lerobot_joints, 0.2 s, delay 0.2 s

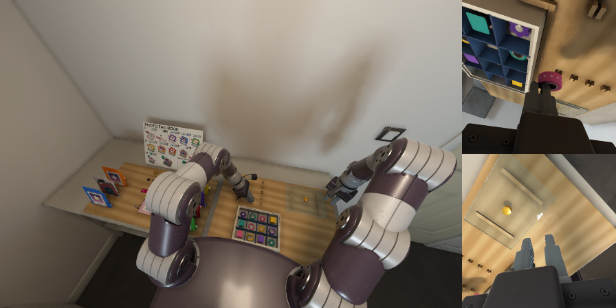R joints 25 49 -9 109 0 31 14, 443 -367 1025, 0 0 -100, -64 -77 0, 20. L joints -10 35 58 64 60 42 51, 412 -8 930, -13 -57 -81, 99 0 -16, 4. Torso joints 837. Base. Camera 20 15 1711, 65 14 -74, 21 -98 0
{"right_j1.pos": 25.0, "right_j2.pos": 49.4, "right_j3.pos": -9.5, "right_j4.pos": 108.8, "right_j5.pos": 0.2, "right_j6.pos": 30.9, "right_j7.pos": 14.5, "right_grip.pos": 21, "left_j1.pos": -10.4, "left_j2.pos": 34.6, "left_j3.pos": 58.3, "left_j4.pos": 63.9, "left_j5.pos": 59.6, "left_j6.pos": 42.5, "left_j7.pos": 51.2, "left_grip.pos": 4, "t1.pos": 836.7, "forward.pos": 0.0, "left.pos": 0.0, "turn_left.pos": 0.0}

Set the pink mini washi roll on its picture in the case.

{"right_j1.pos": 25.0, "right_j2.pos": 49.4, "right_j3.pos": -9.5, "right_j4.pos": 108.8, "right_j5.pos": 0.3, "right_j6.pos": 30.9, "right_j7.pos": 14.5, "right_grip.pos": 21, "left_j1.pos": -15.5, "left_j2.pos": 27.7, "left_j3.pos": 65.7, "left_j4.pos": 73.3, "left_j5.pos": 66.6, "left_j6.pos": 42.5, "left_j7.pos": 49.0, "left_grip.pos": 5, "t1.pos": 836.7, "forward.pos": 0.0, "left.pos": -0.1, "turn_left.pos": 0.0}
